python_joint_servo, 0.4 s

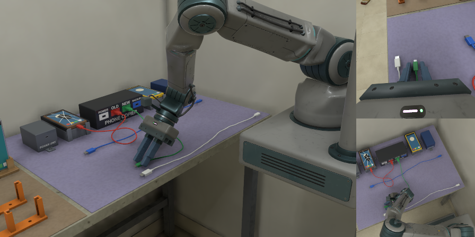R joints -70 63 -47 125 121 73 33, 410 339 16, 6 67 -74, 100 -9 -1, 24. Torso joints 545. Camera -340 937 537, 65 -65 -38, -71 -70 -2
arm.servo_j([-1.228, 1.096, -0.828, 2.188, 2.114, 1.281, 0.574])
arm.gripper.move(0.024)
torso.move(0.545)

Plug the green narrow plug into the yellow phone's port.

arm.servo_j([-1.226, 1.098, -0.824, 2.187, 2.119, 1.281, 0.570])
arm.gripper.move(0.000)
